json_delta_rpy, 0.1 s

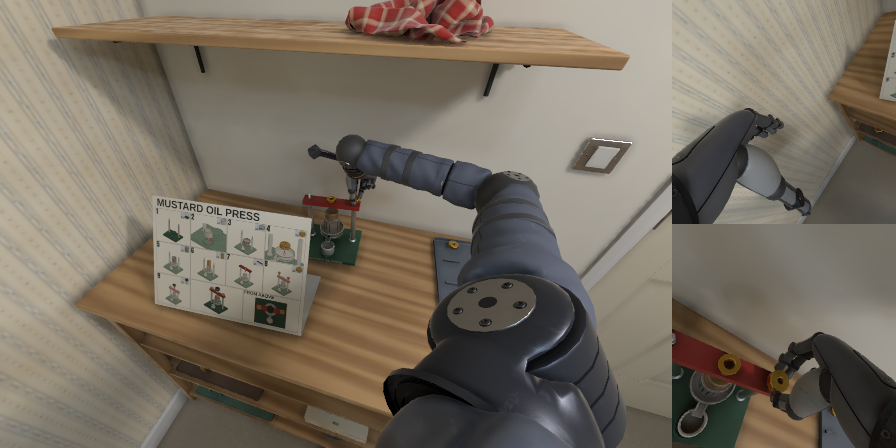R 518 -588 194, 0 1 -100, 38 -92 0, 23, tips 14 27 124, 24 66 125, 6 64 125, -10 43 56, -22 42 51. L 555 253 429, 0 0 -100, -100 0 0, 96, tips 15 12 123, 21 -106 124, 4 -106 125, -13 -107 122, -28 -104 102. Base. Head -47 41. Camera 107 -62 669, 51 -55 -66, -73 -68 0

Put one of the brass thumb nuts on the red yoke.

{"right": {"position": {"x": -0.4, "y": 0.7, "z": 0.9}, "rotation": {"roll": 0.0, "pitch": -0.1, "yaw": -11.5}, "grip": 0.08, "thumb": {"thumb_x": 0.9, "thumb_y": -0.6, "thumb_z": 0.2}}}
